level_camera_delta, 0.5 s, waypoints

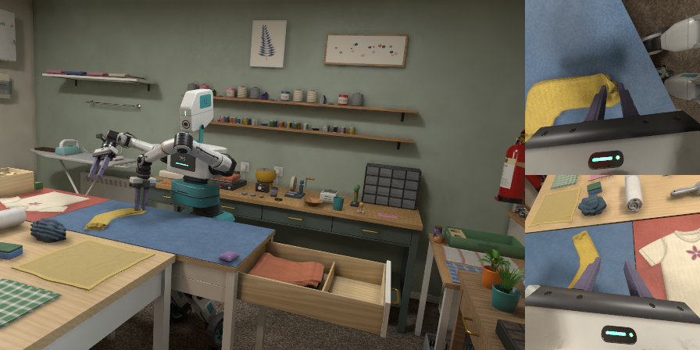R -830 398 1878, -8 73 -67, -88 27 40, 56. L -605 562 1902, -6 100 -7, 70 9 71, 28. Base. Camera 724, 1 17 98, 100 -8 0

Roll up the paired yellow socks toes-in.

R500500500 L493501493494500505481
